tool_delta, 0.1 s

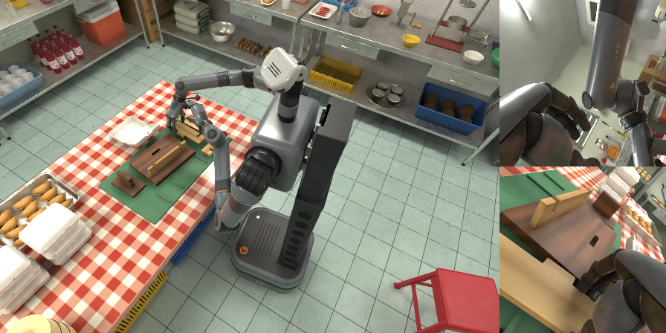R -354 1103 1103, -1 100 -1, -55 -2 -84, 50, tips 16 11 124, 26 78 125, 6 77 124, -13 40 61. L -255 915 996, -72 50 48, 7 74 -67, 33, tips 17 -22 123, 26 -72 125, 6 -72 125, -15 -72 121. Base. Camera 1920, 2 80 60, 100 -2 0

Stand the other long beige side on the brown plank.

R498510468498508509485t503536492i499483497m500482495r500500498 L500500500500500500501t500500500i500500500r500500500
